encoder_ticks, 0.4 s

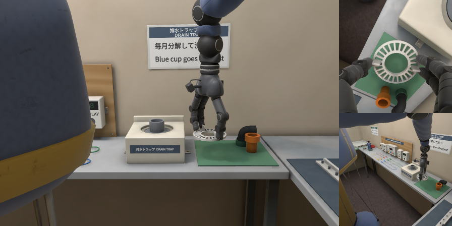R joints 97 4 -119 86 -62 9 104, 769 123 101, 1 1 -100, 37 93 1, 94, tips 0 -59 176, 15 53 179, -15 62 178. Torso joints 841. Base. Camera 37 -368 373, 72 65 -24, 67 -75 -2
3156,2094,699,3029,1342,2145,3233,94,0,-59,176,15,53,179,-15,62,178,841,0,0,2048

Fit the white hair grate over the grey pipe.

3194,2055,703,3041,1338,2178,3090,78,0,-20,170,15,25,174,-15,23,173,841,0,0,2048
